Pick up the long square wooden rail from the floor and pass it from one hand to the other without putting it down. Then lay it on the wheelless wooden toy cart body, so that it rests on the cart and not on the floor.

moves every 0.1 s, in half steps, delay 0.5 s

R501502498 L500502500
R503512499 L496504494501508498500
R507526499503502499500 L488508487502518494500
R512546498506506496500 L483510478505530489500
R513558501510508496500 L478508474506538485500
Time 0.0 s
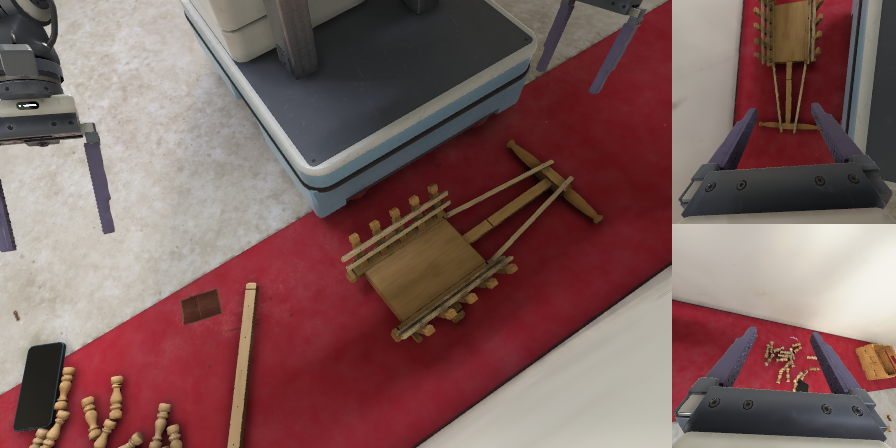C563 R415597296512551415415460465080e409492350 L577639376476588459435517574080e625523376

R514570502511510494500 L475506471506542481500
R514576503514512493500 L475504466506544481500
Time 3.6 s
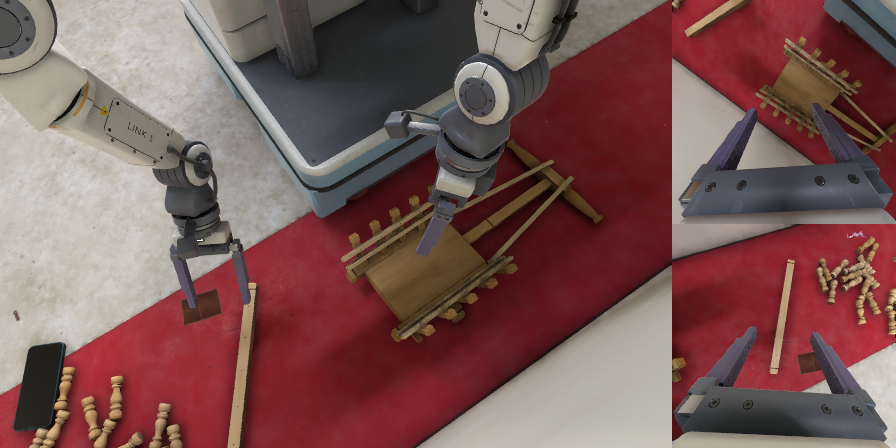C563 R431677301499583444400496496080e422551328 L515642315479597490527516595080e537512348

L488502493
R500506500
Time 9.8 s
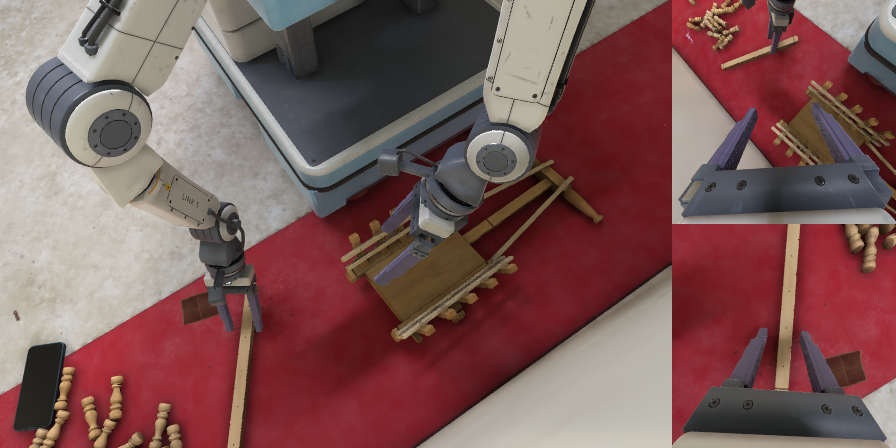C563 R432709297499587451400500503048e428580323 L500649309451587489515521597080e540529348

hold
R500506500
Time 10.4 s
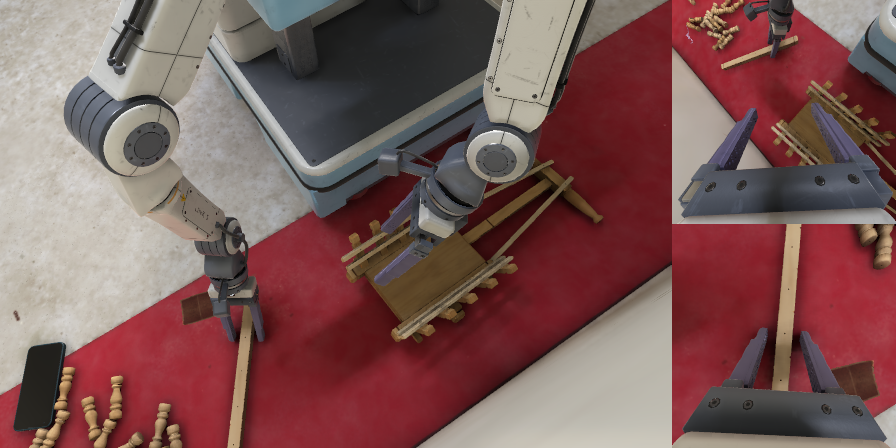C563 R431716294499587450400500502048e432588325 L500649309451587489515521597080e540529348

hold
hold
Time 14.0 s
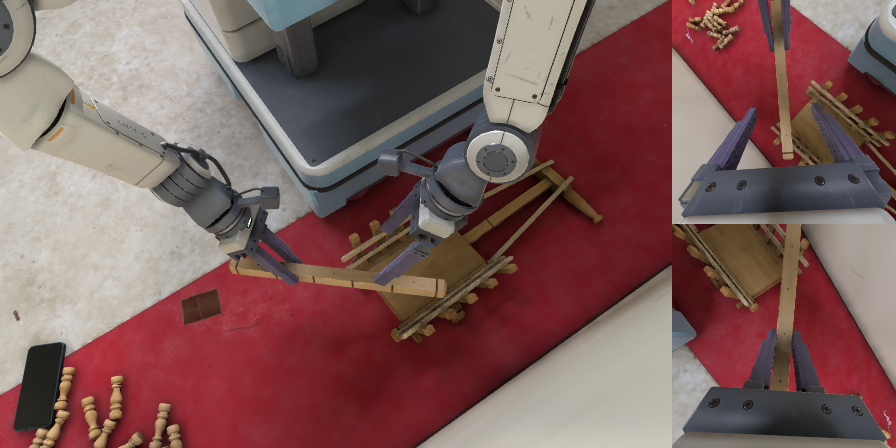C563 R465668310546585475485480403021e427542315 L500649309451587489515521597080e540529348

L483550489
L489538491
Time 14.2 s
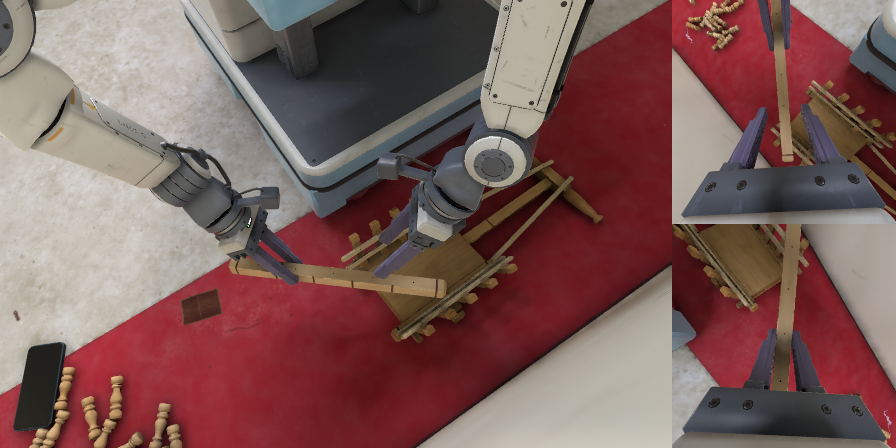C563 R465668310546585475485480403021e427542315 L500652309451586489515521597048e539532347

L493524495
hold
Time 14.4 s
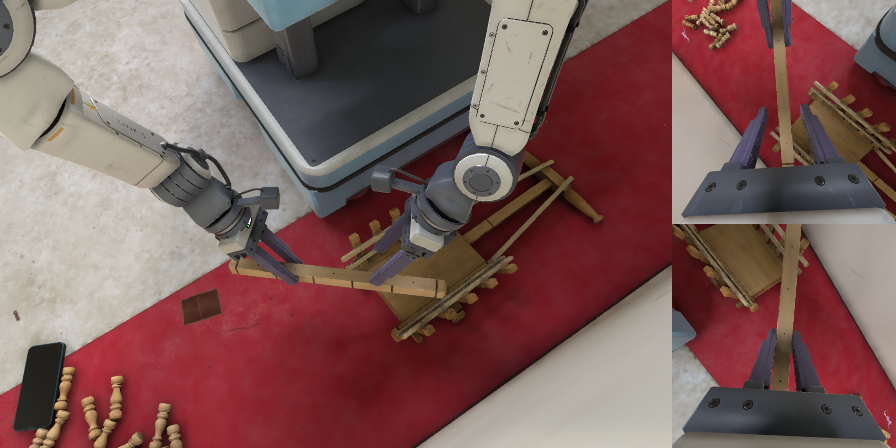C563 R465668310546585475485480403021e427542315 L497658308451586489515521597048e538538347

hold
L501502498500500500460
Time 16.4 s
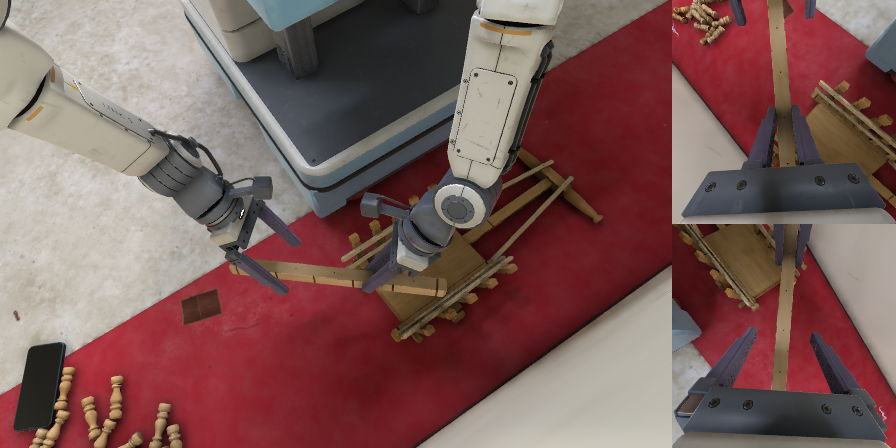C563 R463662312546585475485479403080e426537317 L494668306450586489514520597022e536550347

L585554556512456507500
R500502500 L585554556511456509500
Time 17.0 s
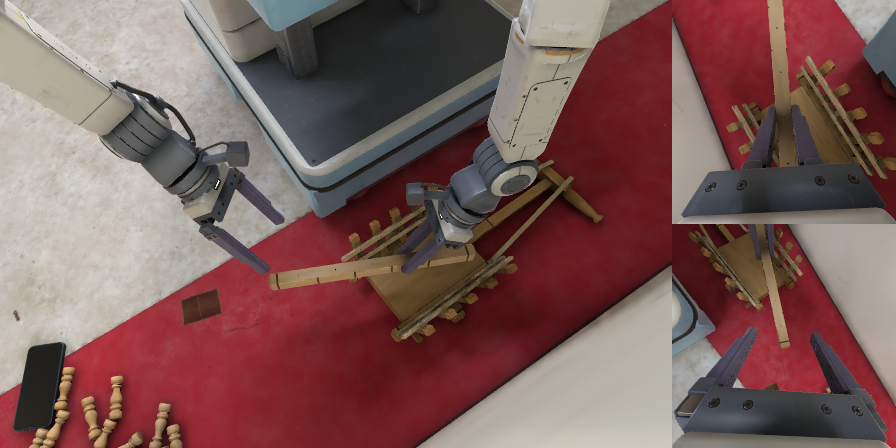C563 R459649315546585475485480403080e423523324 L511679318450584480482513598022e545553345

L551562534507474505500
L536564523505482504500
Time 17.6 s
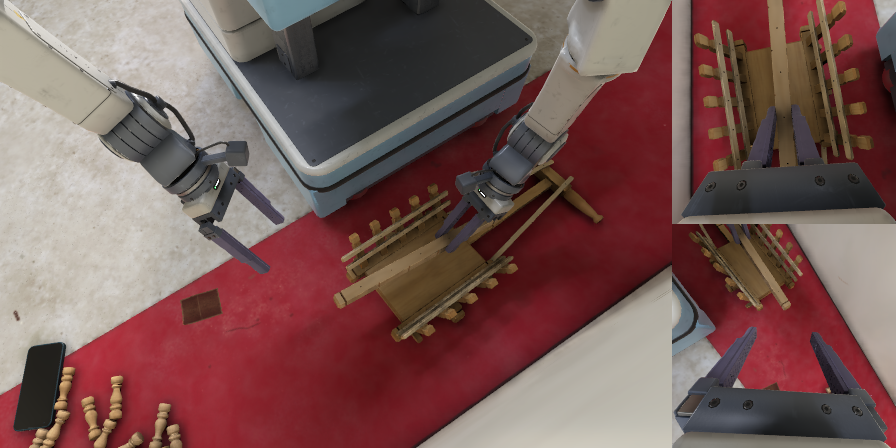C563 R459649315546585475485480403080e423522324 L531692331453583470449502586022e560565345

hold
hold
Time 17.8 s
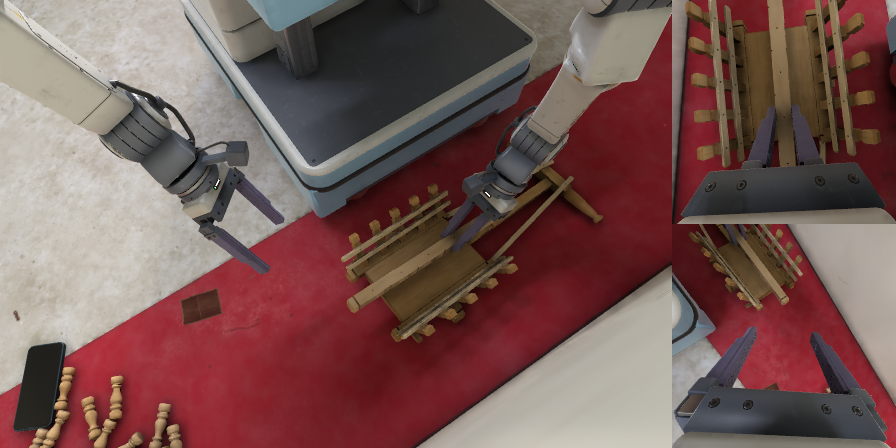C563 R459649315546585475485480403080e423522324 L534697332454583469445500583022e563570347

hold
L500506500500500500519
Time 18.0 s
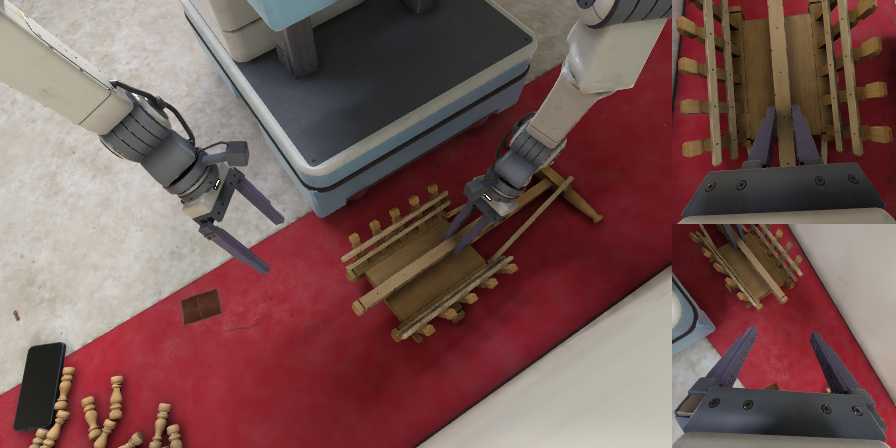C563 R459649315546585475485480403080e423522324 L535701333454583469443500582022e564575349

hold
L500504500
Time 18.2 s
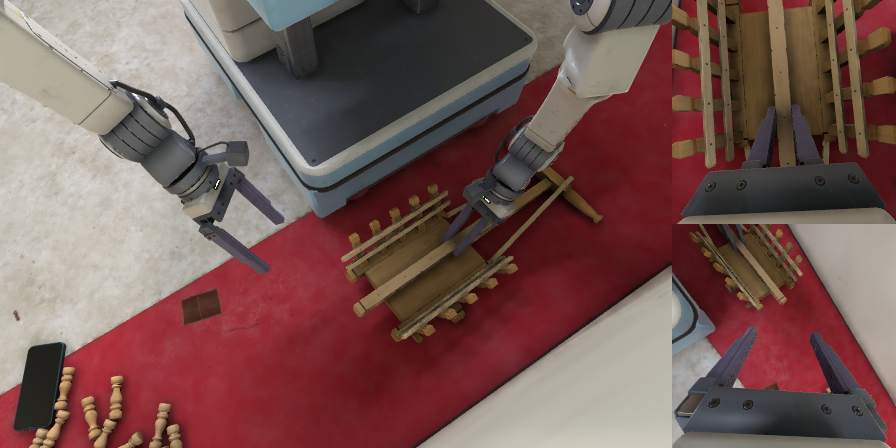C563 R459649315546585475485480403080e423522324 L535704333454583469443500582022e564578350

hold
L502498501500500500504
L507478503
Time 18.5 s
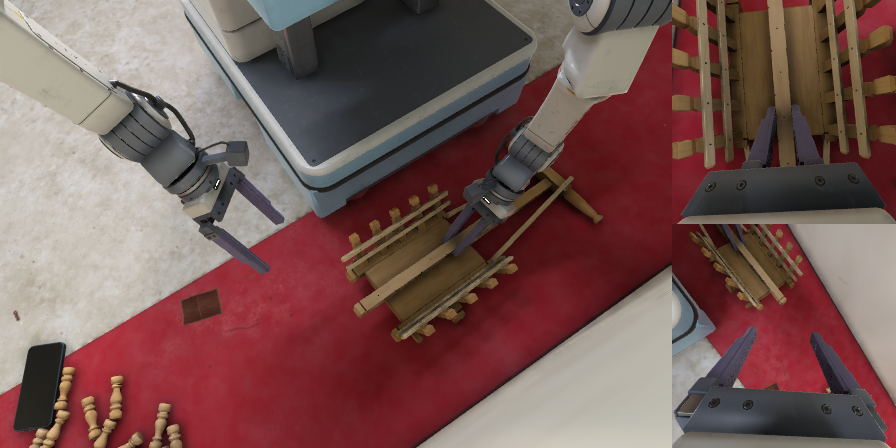C563 R459649315546585475485480403080e423523324 L535704333454583468443500582022e564578350

L512452507500500500536
L521420513
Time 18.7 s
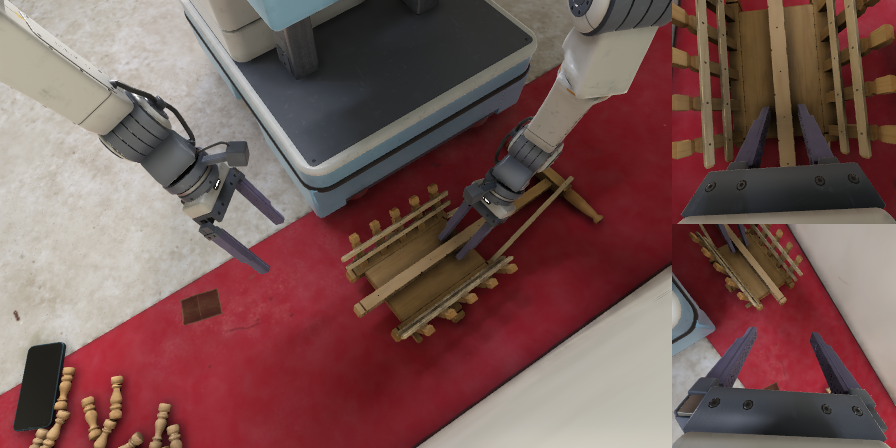C563 R459649315546585475485480403080e423523324 L535704333454583468443500582041e564579350

L527398518
L528388520
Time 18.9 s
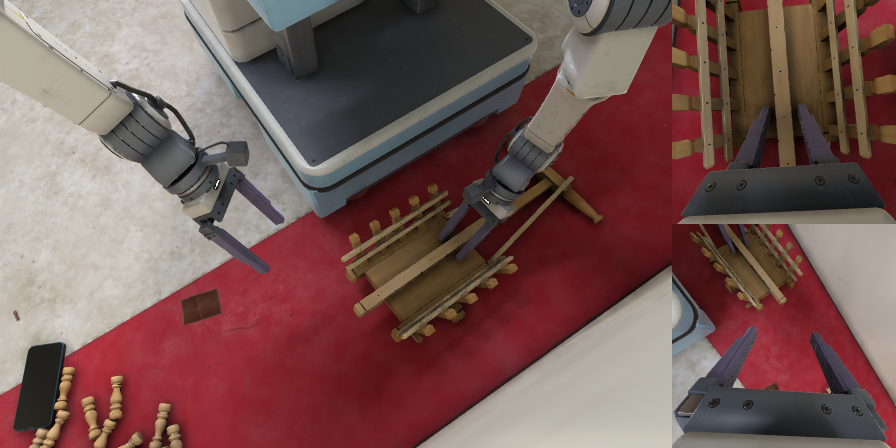C563 R459649315546585475485480403080e423523324 L535704333454583468443500582041e564578350

L528390520
L523408518
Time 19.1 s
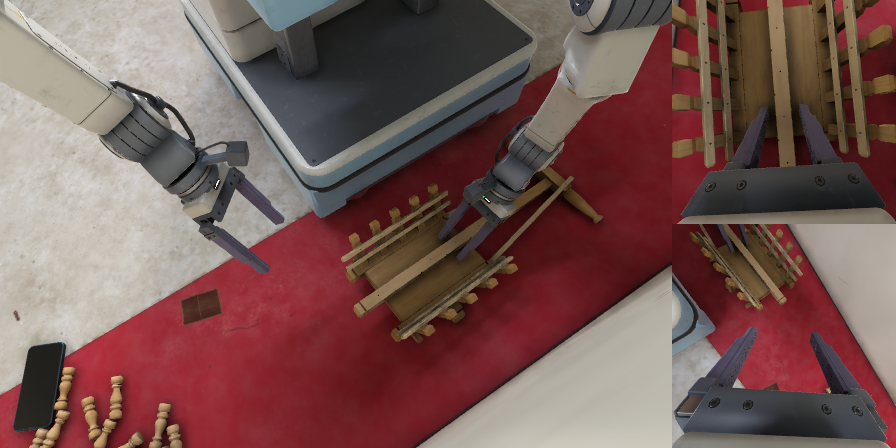C563 R459649315546585475485480403080e423523324 L535703334454583468443500582045e565577350

L519430512
L510462508
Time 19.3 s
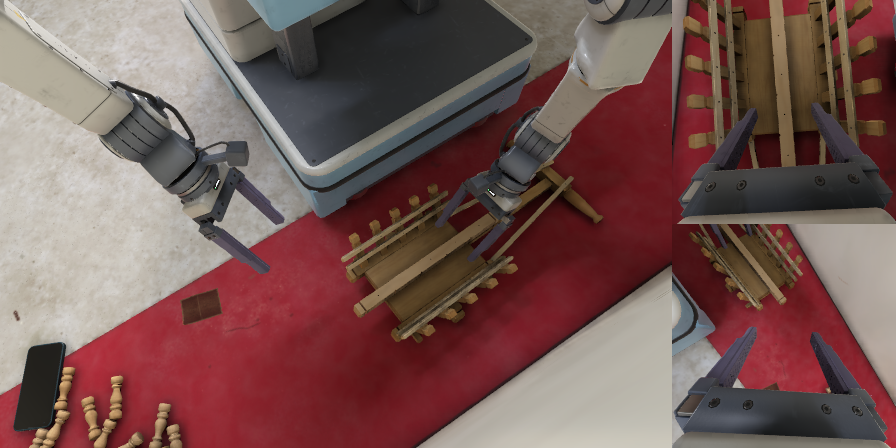C563 R459649315546585475485480403080e423523324 L537697334454583468443500582080e566572348

L505484504
hold
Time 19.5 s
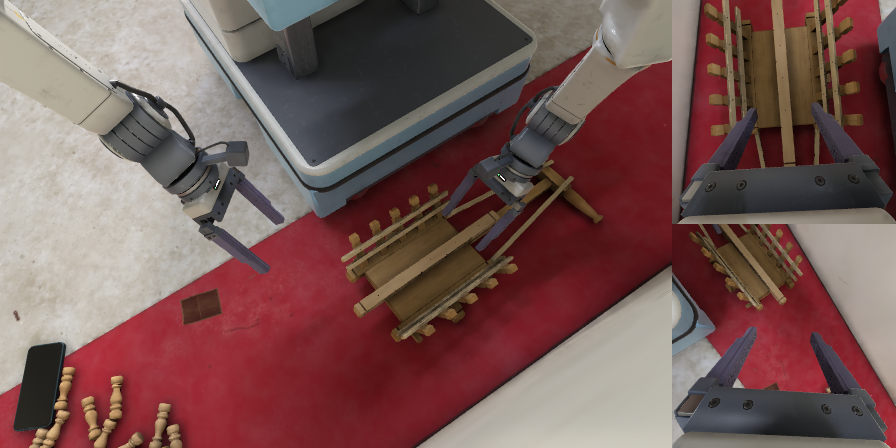C563 R459649315546585475485480403080e423523324 L539687336454583468443500582080e570562346

hold
hold
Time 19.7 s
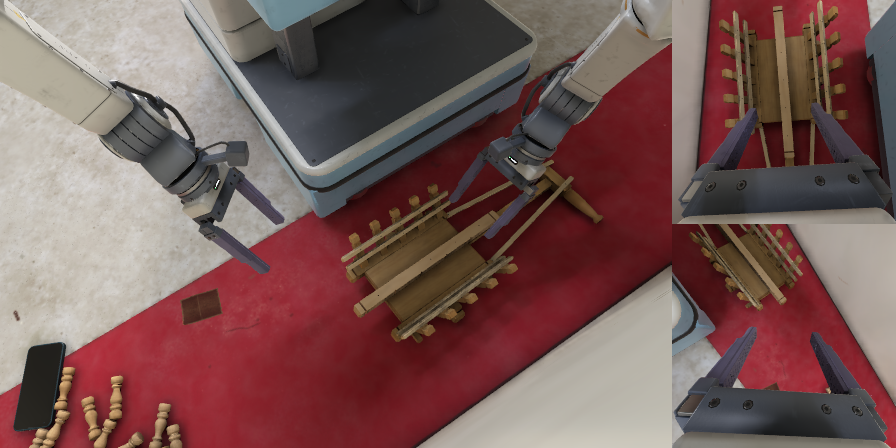C563 R459649315546585475485480403080e423523324 L541678338455583468443500582080e573553345

hold
hold
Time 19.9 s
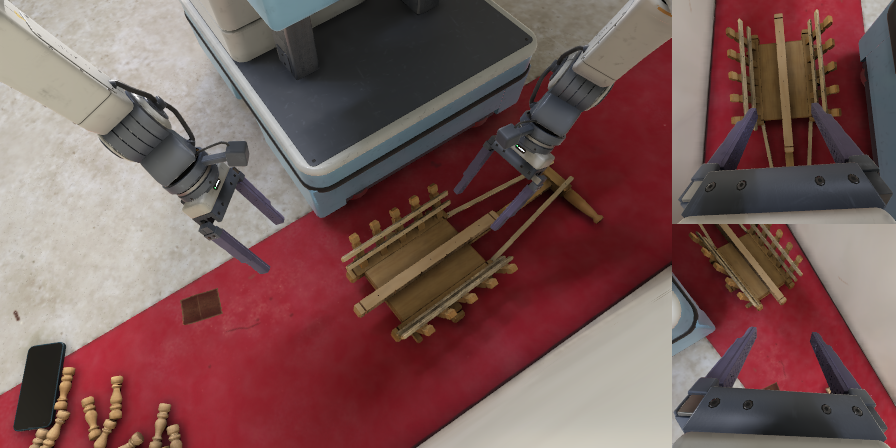C563 R459649315546585475485480403080e423523324 L543673338454583468443500582080e574549345

hold
hold
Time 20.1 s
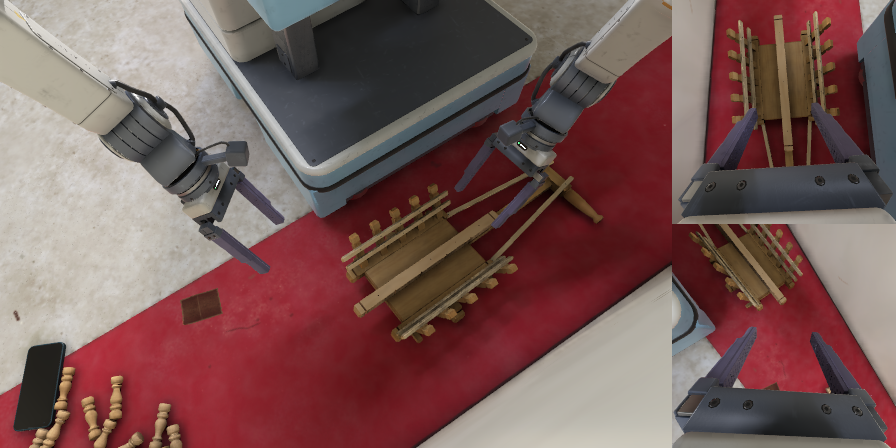C563 R459649315546585475485480403080e423523324 L543673339454583468443500582080e574548345

hold
hold
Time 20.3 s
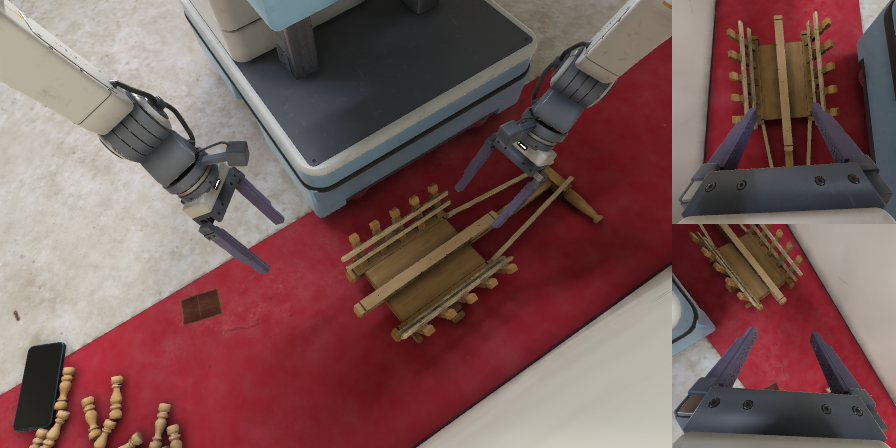C563 R459649315546585475485480403080e423523324 L543673339454583468443500582080e574548345

hold
hold
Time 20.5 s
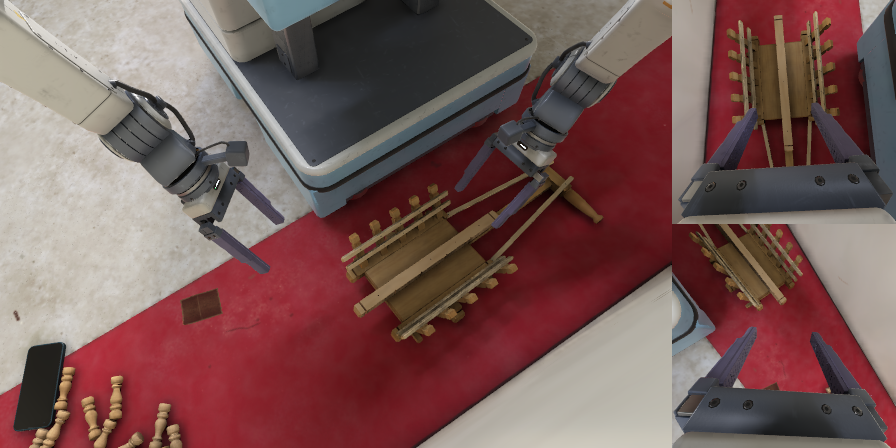C563 R459649315546585475485480403080e423523324 L543673339454583468443500582080e574548345

hold
hold
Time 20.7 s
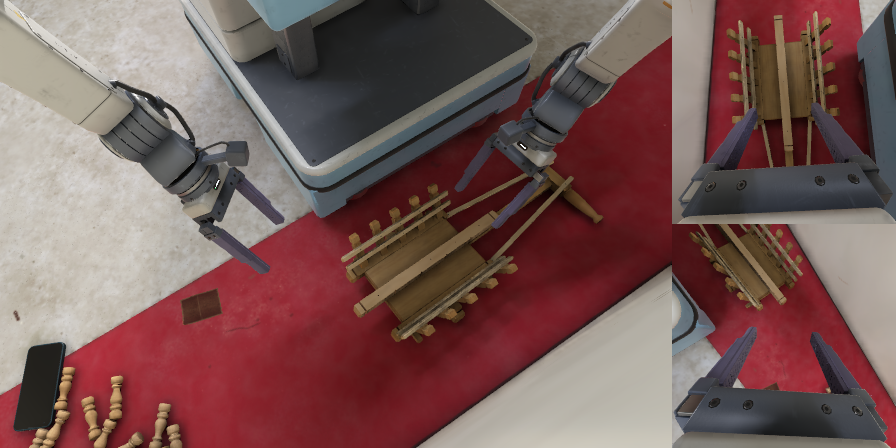C563 R459649315546585475485480403080e423523324 L543673339454583468443500582080e574548345

done
